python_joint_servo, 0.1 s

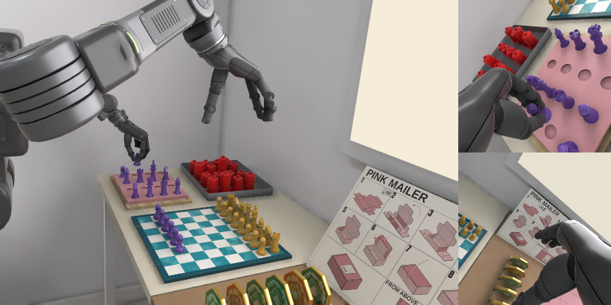R joints 110 76 -84 116 -100 80 -139, 433 -342 412, 5 0 -100, 100 0 5, 96, tips 15 -12 123, 21 106 124, 4 106 125, -13 107 122, -28 104 102. L joints 5 76 -24 104 81 -37 -15, 410 388 100, 4 -2 -100, -87 49 -5, 4, tips 16 -37 124, 23 -56 126, 6 -56 126, -10 -40 60, -21 -40 54. Torso joints 374. Base. Camera 88 -1032 565, 42 86 -28, 91 -42 7
right.servo_j([1.926, 1.331, -1.466, 2.030, -1.746, 1.403, -2.433])
right.gripper.move(0.096)
right.move_thumb(0.015, -0.012, 0.123)
right.move_index(0.021, 0.106, 0.124)
right.move_middle(0.004, 0.106, 0.125)
right.move_ring(-0.013, 0.107, 0.122)
right.move_little(-0.028, 0.104, 0.102)
left.servo_j([0.095, 1.320, -0.419, 1.816, 1.409, -0.647, -0.257])
left.gripper.move(0.004)
left.move_thumb(0.016, -0.037, 0.124)
left.move_index(0.023, -0.056, 0.126)
left.move_middle(0.006, -0.056, 0.126)
left.move_ring(-0.010, -0.040, 0.060)
left.move_little(-0.021, -0.040, 0.054)
torso.move(0.374)
base.move(0.000, 0.000, 0.000)

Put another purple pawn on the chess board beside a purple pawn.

left.servo_j([0.171, 1.269, -0.437, 1.953, 1.210, -0.755, -0.020])
left.gripper.move(0.000)
left.move_thumb(0.017, -0.054, 0.118)
left.move_index(0.022, -0.048, 0.123)
left.move_middle(0.005, -0.047, 0.121)
left.move_ring(-0.010, -0.041, 0.057)
left.move_little(-0.021, -0.040, 0.052)
